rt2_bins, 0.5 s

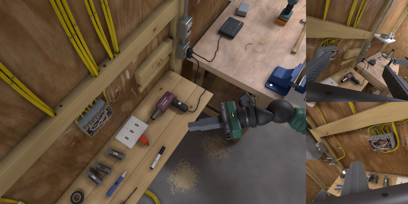R 501 -201 1370, 61 75 -27, 72 -66 -20, 0. L 499 229 1418, 61 -78 -14, -75 -62 23, 110. Camera 342 60 2088, 38 -28 -88, -67 -74 -6

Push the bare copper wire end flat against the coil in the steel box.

0 203 180 91 101 137 90 254 128 128 128 128 128 128 0
